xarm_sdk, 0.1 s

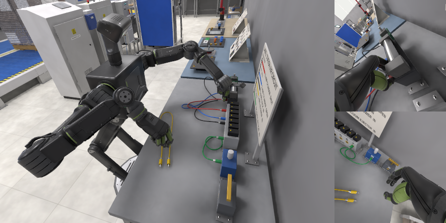R 344 -310 247, 0 0 -100, 100 -7 0, 24, tips 16 27 124, 24 66 125, 6 66 125, -10 40 66, -21 39 59. L 563 313 57, 2 6 -100, 1 -100 -6, 8, tips 13 -36 123, 26 -60 125, 6 -60 126, -10 -43 56, -22 -41 51. Base. Camera 542 -733 749, -28 74 -61, 95 30 -8
right.set_servo_cartesian([344.5, -310.2, 246.8, 179.9, 0.1, 85.8])
right.set_gripper_position(217)
right.move_thumb(15.6, 26.9, 124.4)
right.move_index(23.6, 66.2, 125.2)
right.move_middle(6.2, 66.4, 125.3)
right.move_ring(-9.9, 40.2, 66.1)
right.move_little(-21.0, 39.0, 59.3)
left.set_servo_cartesian([562.6, 312.9, 57.3, -176.6, -1.1, 0.7])
left.set_gripper_position(75)
left.move_thumb(13.2, -36.4, 123.1)
left.move_index(25.7, -59.7, 125.0)
left.move_middle(5.7, -60.1, 125.9)
left.move_ring(-10.1, -42.6, 55.9)
left.move_little(-22.0, -41.4, 50.9)
base.move(0.0, 0.0, 0.0)

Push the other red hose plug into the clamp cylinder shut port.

right.set_servo_cartesian([345.5, -309.7, 246.5, 179.9, 0.2, 85.8])
right.set_gripper_position(216)
right.move_thumb(15.2, 26.6, 124.4)
right.move_index(23.6, 66.1, 125.2)
right.move_middle(7.0, 67.1, 124.9)
right.move_ring(-9.9, 40.2, 65.7)
right.move_little(-21.1, 39.2, 58.9)
left.set_servo_cartesian([570.5, 311.7, 59.3, -177.8, -1.8, -0.5])
left.set_gripper_position(0)
left.move_thumb(21.5, -76.8, 98.8)
left.move_index(20.3, -39.3, 115.7)
left.move_middle(4.8, -36.6, 112.8)
left.move_ring(-10.7, -42.4, 56.2)
left.move_little(-21.4, -41.5, 51.7)
